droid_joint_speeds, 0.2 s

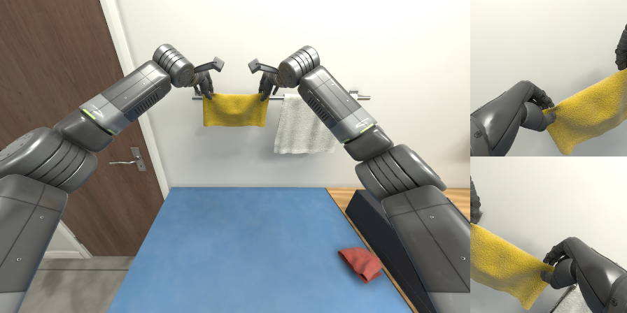R joints 98 18 -54 63 39 -63 39, 716 -104 694, 57 17 -80, 82 0 58, 15, tips 15 32 124, 21 61 126, 4 63 127, -13 63 122, -28 54 110. L joints 106 20 -71 63 49 -57 47, 715 94 697, 57 -18 -80, -82 0 -58, 9, tips 16 -36 124, 21 -58 126, 4 -62 126, -12 -61 121, -27 -55 109. Torso joints 340. Base. Head 0 30. Camera 90 0 798, 86 0 -51, 0 -100 0

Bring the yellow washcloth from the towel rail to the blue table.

[0.01, 0.01, 0.01, 0.02, 0.01, -0.02, 0.00, 1.00, 0.000, 0.007, -0.002, -0.002, -0.006, -0.002, 0.000, 0.000, 0.000, 0.000, 0.000, 0.000, 0.000, 0.000, 0.000, 0.01, -0.01, 0.01, -0.01, 0.01, -0.01, -0.01, 1.00, 0.000, 0.000, 0.000, 0.000, 0.000, 0.000, 0.000, 0.000, 0.000, 0.001, -0.006, -0.001, 0.000, 0.000, 0.000, 0.000, 0.000, 0.000, 0.00, 0.00, 0.00]
